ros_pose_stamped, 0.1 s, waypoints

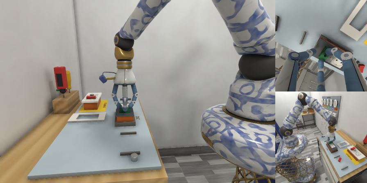R 478 -142 89, 0 8 -100, -2 -100 -8, 31, tips 0 -24 147, 20 11 146, -21 11 146. Base. Camera 495 409 302, -12 -96 -27, -99 12 1
pose: {position: {x: 0.4779, y: -0.1418, z: 0.0889}, orientation: {x: -0.999, y: 0.010, z: -0.001, w: 0.040}}
gripper: {position: 0.0309}
thumb: {thumb_x: 0.0000, thumb_y: -0.0238, thumb_z: 0.1469}
index: {index_x: 0.0201, index_y: 0.0110, index_z: 0.1461}
middle: {middle_x: -0.0208, middle_y: 0.0112, middle_z: 0.1462}
base: {forward: 0.0000, left: 0.0000, turn_left: 0.000}

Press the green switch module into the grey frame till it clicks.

pose: {position: {x: 0.4775, y: -0.1407, z: 0.0744}, orientation: {x: -0.999, y: 0.010, z: -0.001, w: 0.041}}
gripper: {position: 0.0318}
index: {index_x: 0.0204, index_y: 0.0120, index_z: 0.1468}
middle: {middle_x: -0.0211, middle_y: 0.0121, middle_z: 0.1467}
base: {forward: -0.0001, left: 0.0001, turn_left: 0.000}
